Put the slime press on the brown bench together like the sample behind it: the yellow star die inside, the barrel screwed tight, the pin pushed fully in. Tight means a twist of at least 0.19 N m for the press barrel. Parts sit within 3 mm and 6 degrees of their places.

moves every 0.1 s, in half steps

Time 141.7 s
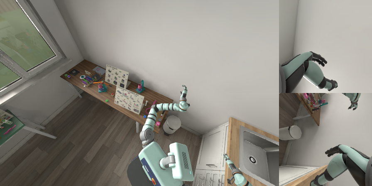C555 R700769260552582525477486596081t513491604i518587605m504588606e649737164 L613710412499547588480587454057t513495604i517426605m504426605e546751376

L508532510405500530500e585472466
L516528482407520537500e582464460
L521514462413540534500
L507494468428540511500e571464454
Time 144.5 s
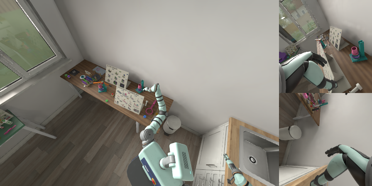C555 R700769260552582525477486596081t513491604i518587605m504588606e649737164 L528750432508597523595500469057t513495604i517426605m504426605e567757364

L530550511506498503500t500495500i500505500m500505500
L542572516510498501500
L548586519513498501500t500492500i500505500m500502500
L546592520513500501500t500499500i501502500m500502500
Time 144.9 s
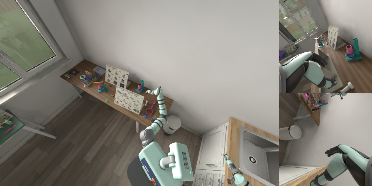C555 R700769260552582525477486596081t513491604i518587605m504588606e649737164 L538768437506595530595504470045t513489604i517431605m504430605e570769358

L542594519511500502500
L533596517511500502500
L522598514513502501500t500501500e479570470
L505600510508504500500e469570472
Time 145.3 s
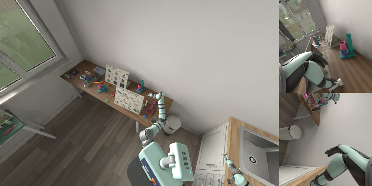C555 R700769260552582525477486596081t513491604i518587605m504588606e649737164 L545790440505592538595508470046t513490604i518432605m504431605e567784351

L486602501504504498500
L467598492500504497500
L451590483494504497500
L443582473486502498500
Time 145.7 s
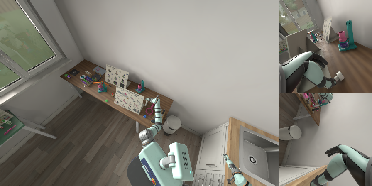C555 R700769260552582525477486596081t513491604i518587605m504588606e649737164 L537812438507593536594506467046t513490604i518432605m504431605e560797344

L442576469480500498500
L452562473480498498500
L465542479483496498500
L481522488490496499500
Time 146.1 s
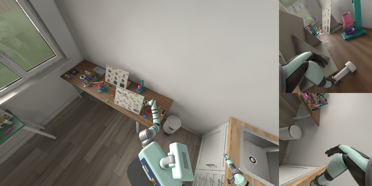C555 R700769260552582525477486596081t513491604i518587605m504588606e649737164 L528824432508597523595500468046t513490604i518432605m504431605e556801343

L493504496
hold
hold
L500522506t500497500i500503500m500503500
L502548510t500495500i500505500m500505500
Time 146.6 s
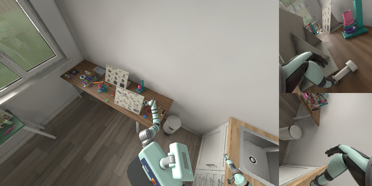C555 R700769260552582525477486596081t513491604i518587605m504588606e649737164 L528827433507597523595500469045t513490604i518432605m504432605e555802343

L503552511t500495500m500505500
L502544510t500496500i500504500m500505500
L502534507m500501500
L500524506t500489499i499507499m500504499
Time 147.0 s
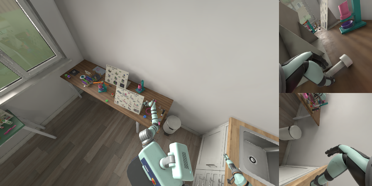C555 R700769260552582525477486596081t513491604i518587605m504588606e649737164 L529838435507597523595500469035t513485604i518437605m504438605e552804343

L499512501t500501500i499500500m500501500
Lt500493499i500505499m500504499
Lt500503500i500498500m500499500
hold
Lt500500501i500500501m500502501
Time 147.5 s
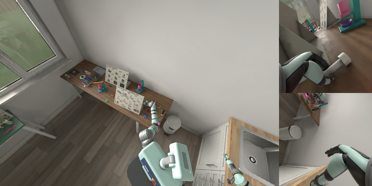C555 R700769260552582525477486596081t513491604i518587605m504588606e649737164 L529839435507597523595500469030t513482604i518439605m504439605e551804343

Lt500497501i500503501m500504501
Lm500505500
Lt500495500i500506500m500506500
Lt500495500i500506500m500506500
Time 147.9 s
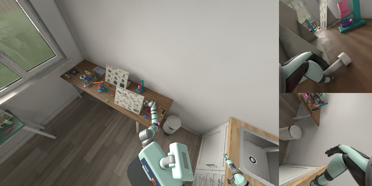C555 R700769260552582525477486596081t513491604i518587605m504588606e649737164 L529839435507597523595500469020t513477605i518444606m504445606e551804343

Lt500495500i500506500m500505500
Lt500495500i500506500m500506500
Lt499500500i500507500m500506500
Lt500495499i500503499m500502499
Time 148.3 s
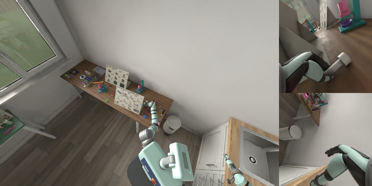C555 R700769260552582525477486596081t513491604i518587605m504588606e649737164 L529839435507597523595500469015t513477605i518450606m504450607e551804343

Lt500490497i500504498m500501498
Lt501484495i500505497m500501498
Lt501486496i500506497m500503498
Li499508497m500505498
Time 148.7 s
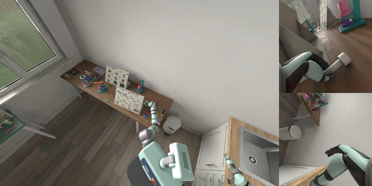C555 R700769260552582525477486596081t513491604i518587605m504588606e649737164 L529839435507597523595500469013t513474604i518448605m504448605e551804343

Li499509497m500506498
hold
hold
L497480500e497498506
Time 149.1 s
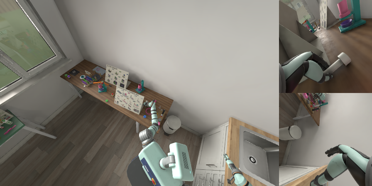C555 R700769260552582525477486596081t513491604i518587605m504588606e649737164 L529839435507597523595500469013t513474605i517449605m503449605e551804343

L497462500
L499452499
L499452499
L500470500
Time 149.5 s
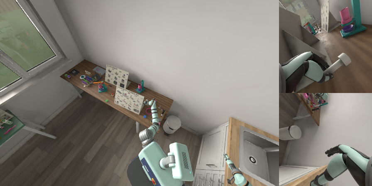C555 R700769260552582525477486596081t513491604i518587605m504588606e649737164 L529830435508597523595500469013t513474605i517449605m503449605e553802344

hold
hold
hold
L514476496499506499500
